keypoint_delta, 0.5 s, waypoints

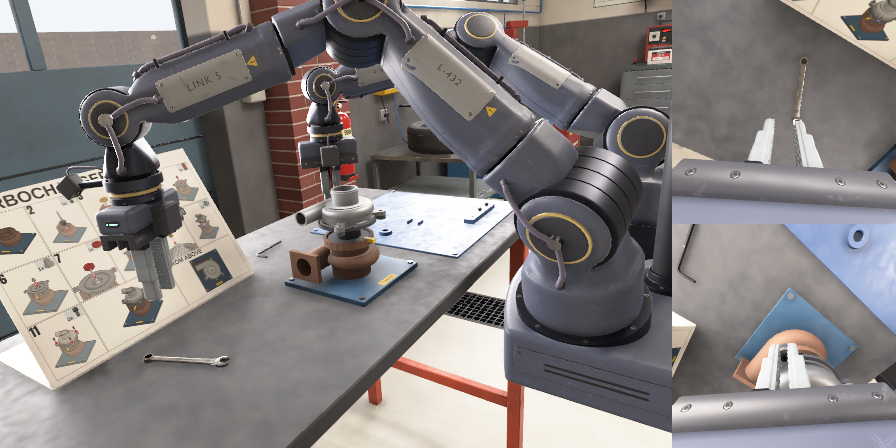R -33 258 929, -1 100 0, 99 1 11, 8. L -264 256 579, 0 100 1, 21 -1 98, 22. Base. Camera 394, -3 32 95, 100 10 0

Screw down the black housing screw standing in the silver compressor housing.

R497500499491499484513499515 L500500500500500500500500500 B500500500
